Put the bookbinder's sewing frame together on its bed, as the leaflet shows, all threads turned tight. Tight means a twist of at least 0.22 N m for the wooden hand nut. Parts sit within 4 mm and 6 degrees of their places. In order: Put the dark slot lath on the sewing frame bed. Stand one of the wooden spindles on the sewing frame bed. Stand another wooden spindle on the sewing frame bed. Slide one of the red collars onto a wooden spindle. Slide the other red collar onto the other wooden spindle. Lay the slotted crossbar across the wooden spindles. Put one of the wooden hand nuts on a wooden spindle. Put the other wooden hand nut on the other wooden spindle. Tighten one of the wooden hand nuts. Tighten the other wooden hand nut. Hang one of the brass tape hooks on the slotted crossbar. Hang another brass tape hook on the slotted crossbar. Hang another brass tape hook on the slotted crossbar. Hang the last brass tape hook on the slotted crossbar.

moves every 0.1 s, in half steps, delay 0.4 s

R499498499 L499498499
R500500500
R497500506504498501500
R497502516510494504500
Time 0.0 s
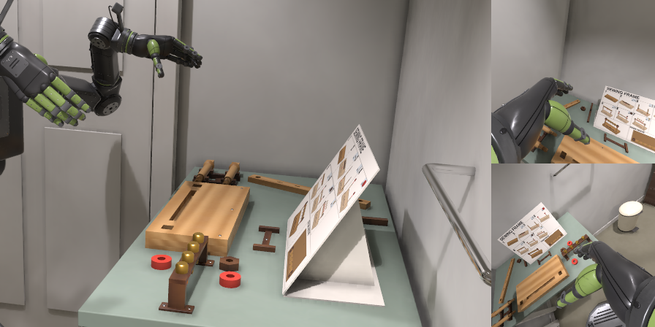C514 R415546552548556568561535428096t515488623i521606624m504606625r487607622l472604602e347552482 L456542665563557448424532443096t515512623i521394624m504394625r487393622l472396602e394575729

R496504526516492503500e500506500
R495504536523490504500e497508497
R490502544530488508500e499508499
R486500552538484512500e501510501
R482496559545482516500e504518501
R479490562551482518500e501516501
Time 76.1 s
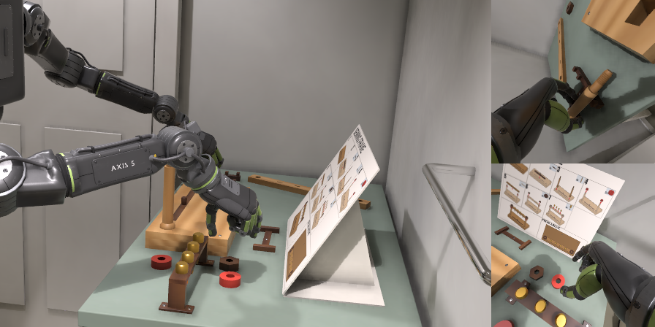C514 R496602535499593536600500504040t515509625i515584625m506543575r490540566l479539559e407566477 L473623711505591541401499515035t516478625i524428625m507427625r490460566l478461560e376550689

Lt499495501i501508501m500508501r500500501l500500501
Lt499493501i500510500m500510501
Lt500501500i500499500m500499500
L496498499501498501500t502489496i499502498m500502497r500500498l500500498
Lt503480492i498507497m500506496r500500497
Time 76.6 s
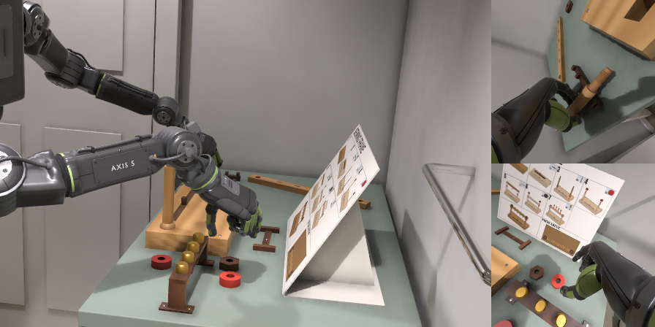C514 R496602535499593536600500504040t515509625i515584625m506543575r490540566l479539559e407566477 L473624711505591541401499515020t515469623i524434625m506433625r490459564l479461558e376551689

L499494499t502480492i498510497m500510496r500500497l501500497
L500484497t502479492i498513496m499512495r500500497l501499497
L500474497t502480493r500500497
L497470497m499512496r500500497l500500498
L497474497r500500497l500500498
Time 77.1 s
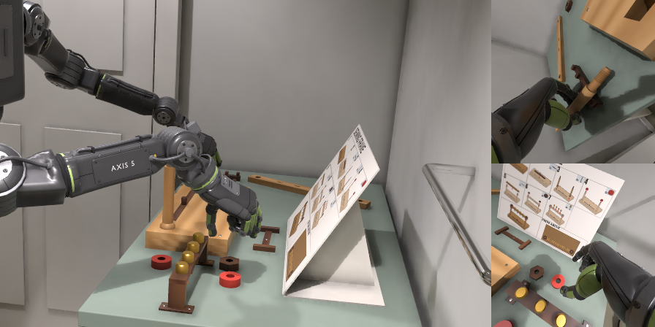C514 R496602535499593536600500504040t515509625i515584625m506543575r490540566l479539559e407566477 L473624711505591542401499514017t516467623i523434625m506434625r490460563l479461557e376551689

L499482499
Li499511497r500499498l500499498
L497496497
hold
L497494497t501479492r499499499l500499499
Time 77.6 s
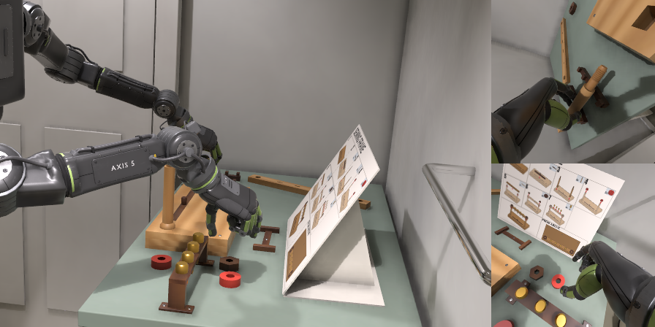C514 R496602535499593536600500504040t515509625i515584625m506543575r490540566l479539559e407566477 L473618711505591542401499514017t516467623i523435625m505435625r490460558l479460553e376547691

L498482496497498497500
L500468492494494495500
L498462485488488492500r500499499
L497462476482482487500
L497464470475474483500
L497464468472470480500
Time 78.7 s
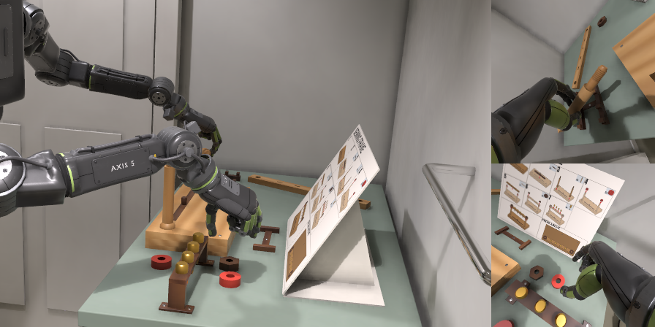C514 R496602535499593536600500504040t515509625i515584625m506543575r490540566l479539559e407566477 L473607703512597522402515489017t516467623i523435625m505435625r490457556l478458551e369550690

L495466461469466478500
L495468461469466478500
L495470461466466478500
L495470461466466478500
L495470461469464478500
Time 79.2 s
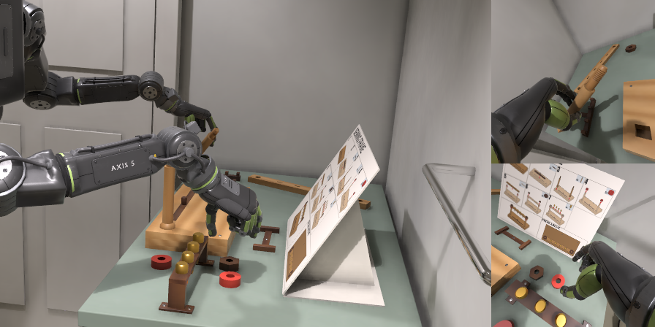C514 R496602535499593536600500504040t515509625i515584625m506543575r490540566l479539559e407565477 L473597691531595497419525448017t516467623i523435625m505435625r490457556l478458551e362568678

L495472461469464478500
L495474461468466479500t500479492
L495478458468466479500
L496482459469466478500e517538421
L495492461470468479500
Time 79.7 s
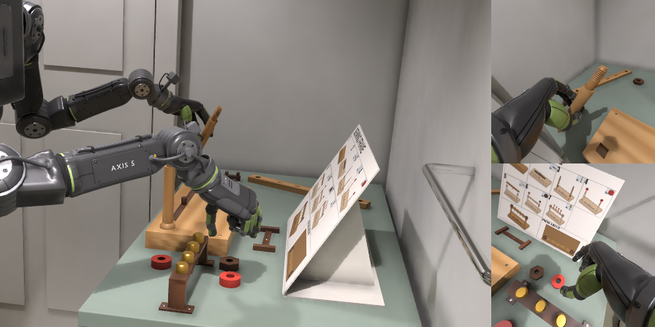C514 R496602535499593536600500504040t515509625i515584625m506543575r490540566l479539559e407565477 L473588681554583483447518417017t516467623i523435625m505435625r490457556l478458551e363583661

L497500465473472482500e508522434
L498512469479476484500e495512458
L497522476484480488500e484506475
L496526486490490493500e480500498
L497524495e480494517
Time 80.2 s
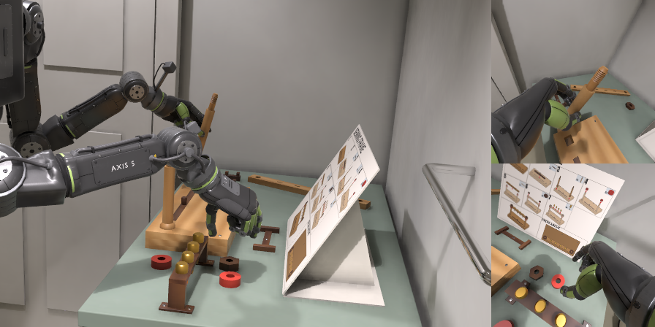C514 R496602535499593536600500504040t515509625i515584625m506543575r490540566l479539559e407566477 L473584671573566481474501403017t515467623i523436625m505435625r490457556l478458551e366591643

L497514500499500499500e487496515
Le497498506
L499498499
hold
hold
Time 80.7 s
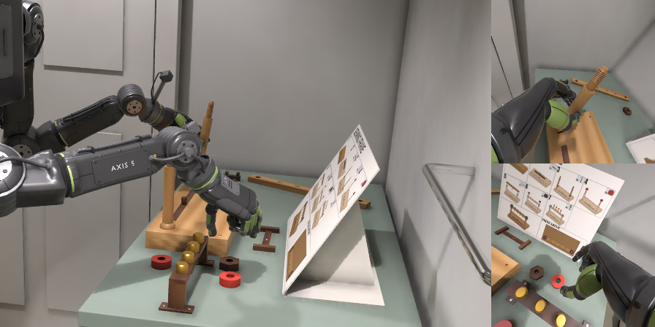C514 R496602535499593536600500504040t515509625i515584625m506543575r490540566l479539559e407566477 L474590667580558483486492401017t515467623i523436625m505435625r490457556l478458551e362592639

L499502499497500500500
L500506500
L500506500497500500500
L500506500
L499506499
L499506499
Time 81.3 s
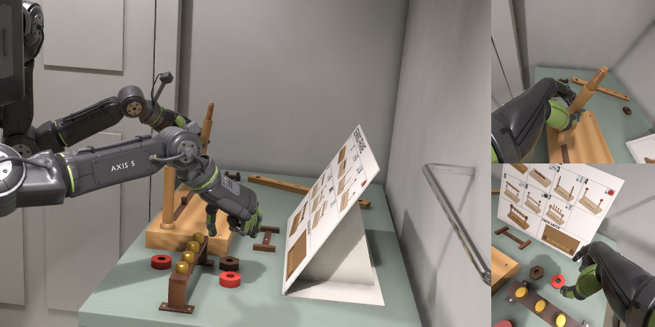C514 R496602535499593536600500504040t515509625i515584625m506543575r490540566l479539559e407565477 L474591667579558483486490402017t515467623i523436625m505435625r490457556l478458551e362592639

L500504500
L501500501
L503498503
L504498504
L503498503
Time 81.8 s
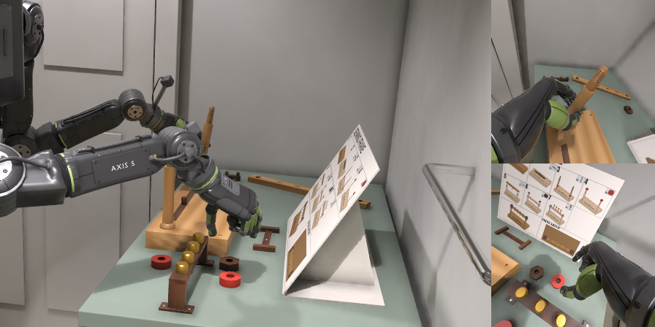C514 R496602535499593536600500504040t515509625i515584625m506543575r490540566l479539559e407566477 L474594667579558482486489402017t515467623i523436625m505435625r490457556l478458551e362593638

L500498500500500497500
L496500499501500496500e490498505
L491504495504500496500e482496505
L490504493505500494500e477498501
L490504493507500493500e479500497
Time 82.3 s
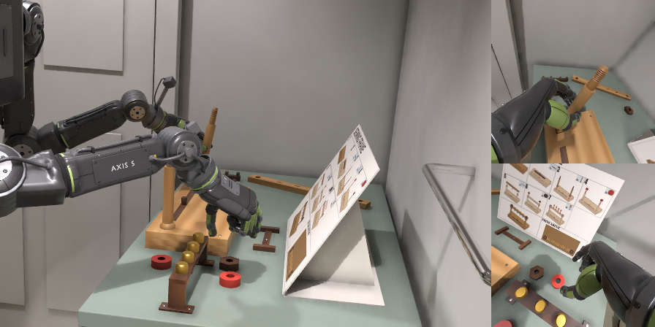C514 R496602535499593536600500504040t515509625i515584625m506543575r490540566l479539559e407565477 L476594668580557482485489402017t515467623i523435625m505435625r490457556l478458551e363593639

L490502493507500493500e478500494
R499498499 L488502492507500493500e480498493
L488504492505500494500e481498491
L490506493505500494500e482500490
L491504492504500493500e484500491
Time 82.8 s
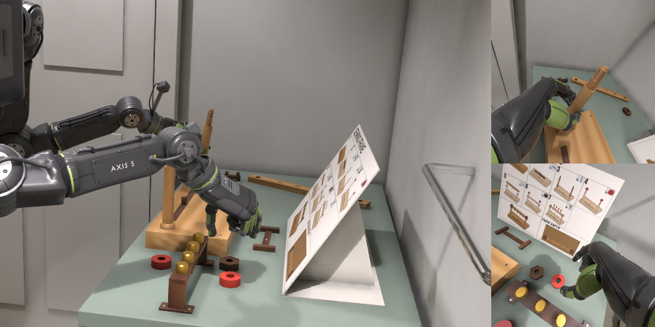C514 R496602535499593536600500504040t515509625i515584625m506543575r490540566l479539559e407566477 L474595667583554484485495401017t515467623i523435625m505435625r490457556l478458551e357592639

L490506493504500493500e483498492
L491506495505500494500e486498495
L494508495e490498499
L496510496501502499500e493498505
L497508500e496498507
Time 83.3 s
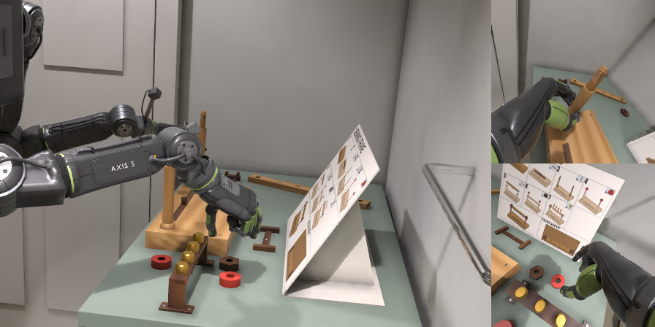C514 R496602535499593536600500504040t515509625i515584625m506543575r490540566l479539559e407566477 L471597665586549487485500401017t515467623i523436625m505435625r490457556l478458551e352591637

L497508500e499498507
L499508499e499496507
L499508499e499496507
L499506499e500498506
Le500500503
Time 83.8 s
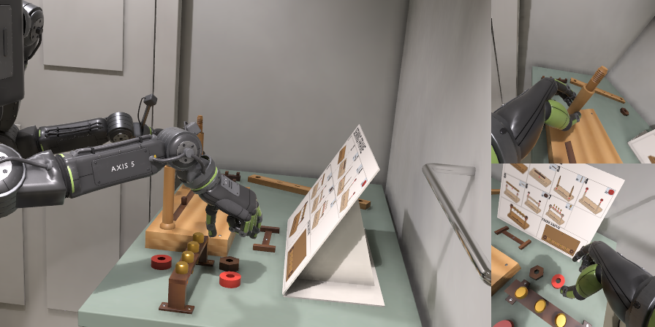C514 R496602535499593536600500504040t515509625i515584625m506543575r490540566l479539559e407566477 L471600665587548487484502401017t515467623i523436625m505435625r490457556l478458551e350591638

hold
hold
Lt501486495i499507497m500507497
Lt500497499i500502499m500502499
Lt500502500i500499500m500499500
Lt500503500i500497500m500497500
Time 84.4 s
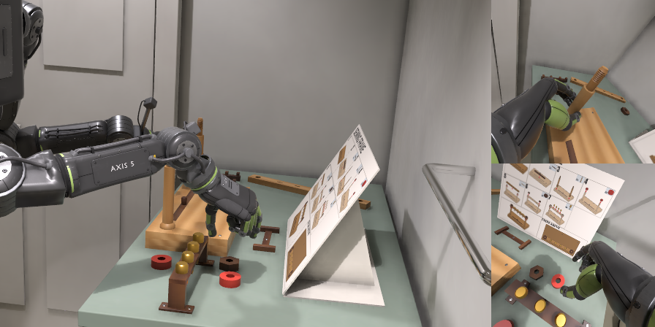C514 R496602535499593536600500504040t515509625i515584625m506543575r490540566l479539559e407566478 L471601665587548487484502401017t515467623i524435625m506434625r490457556l478458551e350590639

Lt500507500i500494500m500494500r500500501l500500501
Lt500513501i500489500m500488500r500500503l501502503
Li500492500m500493500r500501503l500501503
L497496500r500502506l500502505
Ll500500503
Lr500500504l500500503
R497504497 L493494499t500505500i500495500m501495500r500500502l501500502
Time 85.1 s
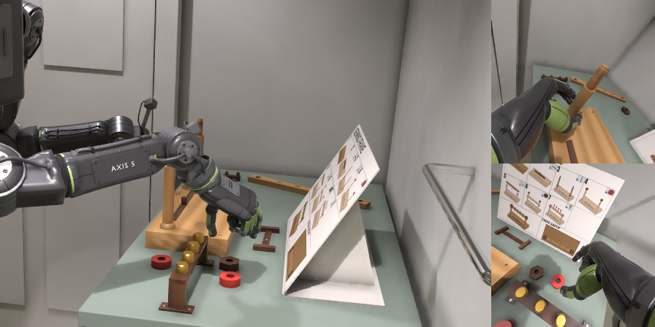C514 R496602535499593536600500504040t515509625i515584625m506543575r490540566l479539559e407566478 L471602664587548487484502401038t515478624i524426625m506424625r490458558l478459553e350590639

R498518493 L476484503t500505500r500500502
R498534490 L461472505
R498542496 L451456507502502504500r500500501l500501501e458476532
R496544502 L461436505503506511500e471468563
R497534506 L503416503507512522500e530466602
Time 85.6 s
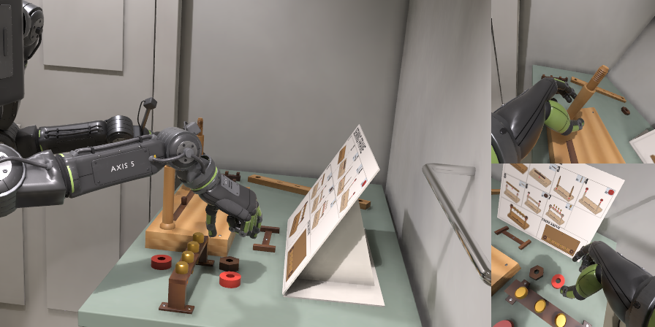C514 R496603535499593536600500504040t515509625i515584625m506543575r490540566l479539559e406566478 L470601665587548487484502401049t515485624i524421625m506421625r490459564l478460558e347590639

R499522507 L544406496510518531500e592462625
L560402492511520536500e627454622
R500502500 L559408491511520536500e637444601
L553420489509518532500e628438576
L543438490509514526500
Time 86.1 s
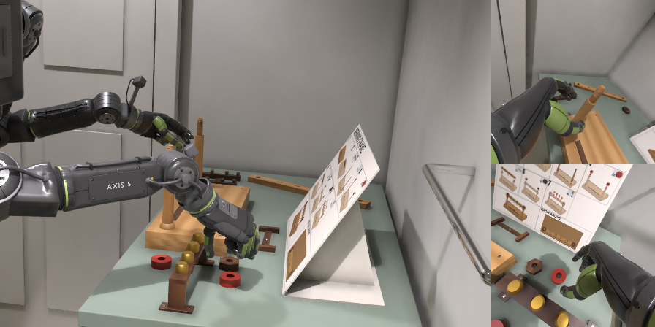C514 R496613534499593536600500504040t515509625i515584625m506543575r490540566l479539559e405569480 L464585666579558484478503403054t515487624i524419625m507419625r490459566l478461559e351582659

L535450494508510521500
L524464494505506515500
L511480497502504507500
hold
hold
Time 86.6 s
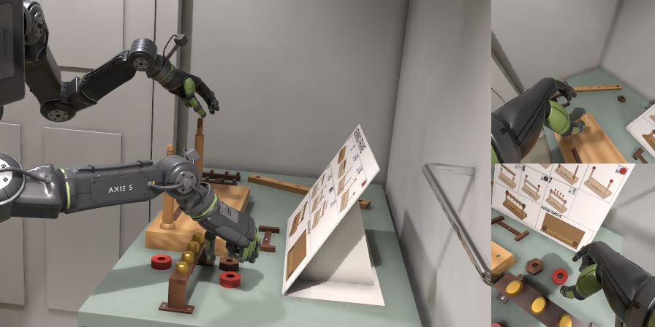C514 R496614535499593536600500504040t515509625i515584625m506543575r490540566l479539559e405569480 L478566664556581479461503408054t515487624i524419625m507419625r490459566l478461559e382567678

hold
R499512504500498500500
R499526510
R497536516500498500500
R498536517
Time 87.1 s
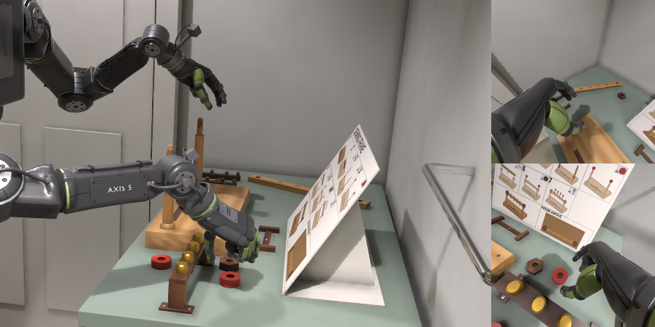C514 R496614535499593536600500504040t515509625i515584625m506543575r490540566l479539559e405569480 L480563664551584479459503409054t515487624i524419625m507419625r490459566l478461559e385564679

R498534514
R498526509t500505499i500495500
R496520507501500499500
R497514506t500502500i500498500
Rt500507500i500494500m500500498r500500499l500500499
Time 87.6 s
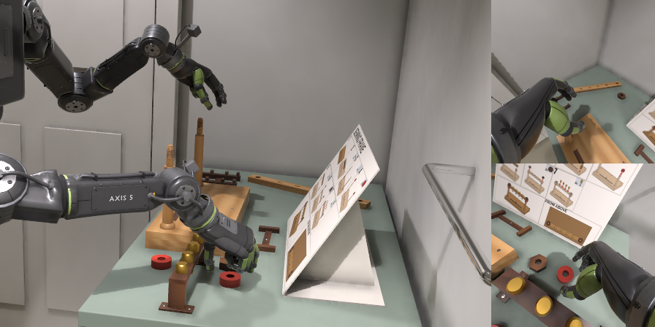C514 R496623539498593536600500506040t515509625i515584625m506543575r490540566l479539559e405571485 L480563664551584479459503409054t515487624i524419625m507419625r490459566l478461559e385564679

Rt500503500i500497500m500500499l501500500
Rt500508499i500491499m500500497r500500498l500500498
Rt500507500i500491500m500500501r500500501l500500501
R497498497t500501500i500498500r500500501l500500501
Rt500506499i501494499m500501500r500500499l500500499
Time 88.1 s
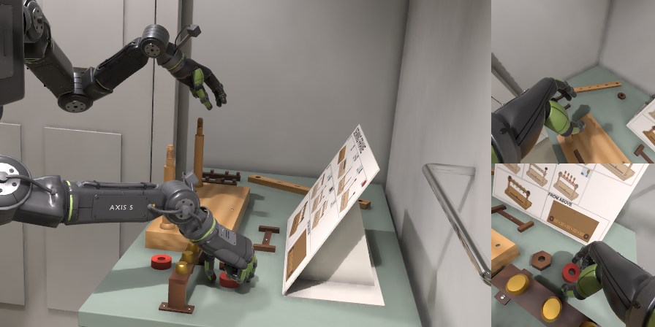C514 R496627540498593536600500506029t515516624i515577625m506543574r490540566l479539559e405572487 L480563664551584479459503409054t515487624i524419625m507419625r490459566l478461559e385564679

Rt501512498i502488498m500500497r500500497
R499498499t501514497i502487497l501500497
Rt501515497i501485497m500500497r500500497
Rt501515497m500500497r500500497l501501498
Rm500500497r500500497l500500498
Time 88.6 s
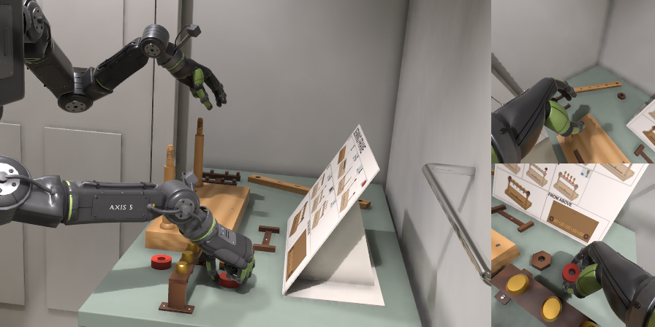C514 R496627540498593536600500506022t515520624i516572625m506544573r490540565l479539558e405572487 L480563664551584479459503409054t515487624i524419625m507419625r490459566l478461559e385564679

Rm500500497r500500497l500500498
hold
R499496499m500500497r500501497l500501498 L501496496
R499480499 L515498486501502501500
R499462501 L531500474502502504500
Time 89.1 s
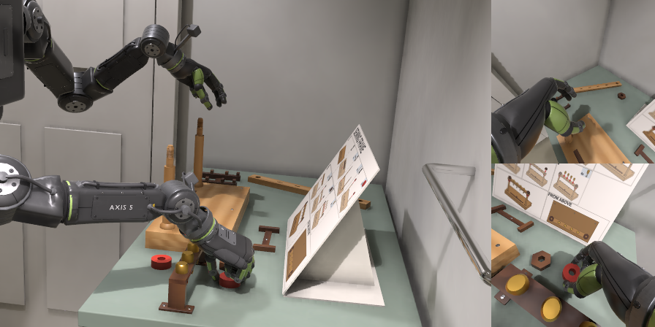C514 R496627540498593536600500506021t515521624i515571625m506543568r490540560l479540555e405572487 L480563664551584479459503409054t515487624i524419625m507419625r490459566l478461559e385564679

R496446510m500501498r499501499l500501499 L546504463502504507500
R493434520 L557506454503506508500
R489420533 L568506445503506508500
R486412546r500502499l500501499 L575506441502506510500
R483408555e526478510 L579508439503508511500
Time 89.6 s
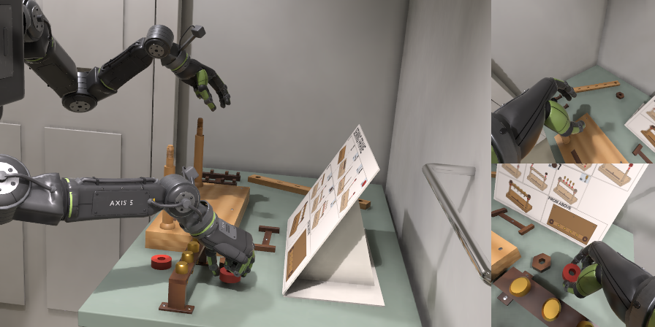C514 R496622541499593536600499505021t515521624i515571625m506544564r490541557l479541552e405571485 L485564660549585479458503409054t515487624i524419625m507419625r490459566l478461559e394563677

R482406556 L581508436505508510500
R483406555 L576508439503508508500
R482406556 L570508442503508508500
R479408556 L560506451503506508500
R475410558 L549504460503504505500
